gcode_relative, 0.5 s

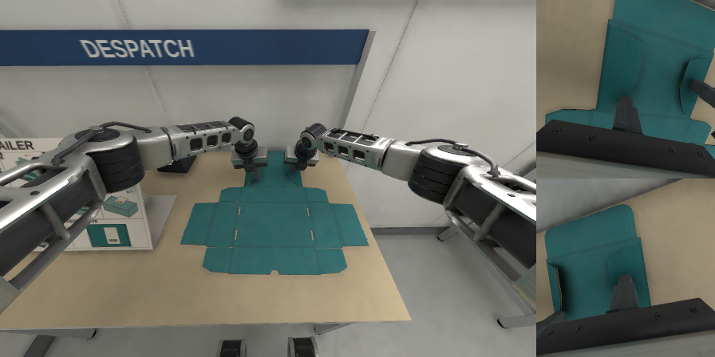R 629 -110 842, 37 16 -92, 2 -99 -16, 0. L 584 29 853, 16 -16 -97, -6 -99 15, 0. Base. Head -1 46. Camera 118 -2 1312, 70 -2 -71, -3 -100 0

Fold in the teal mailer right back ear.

T1 G91 G1 X0.0 Y-0.6 Z1.0
T2 G91 G1 X-62.0 Y-4.8 Z-17.1 A0.7 B7.8 C0.1 S0.0
